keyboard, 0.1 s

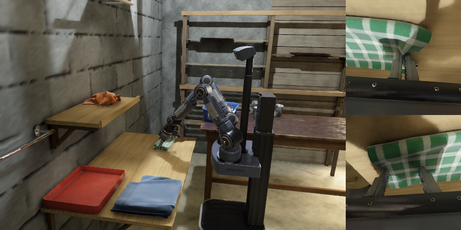R -26 751 2020, -42 90 8, -27 -4 -96, 57. L -78 748 1824, -41 91 12, -28 0 -96, 5. Base. Camera 770, 1 27 96, 100 -2 0

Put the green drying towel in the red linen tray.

R> d1 w2 z5 L> x1
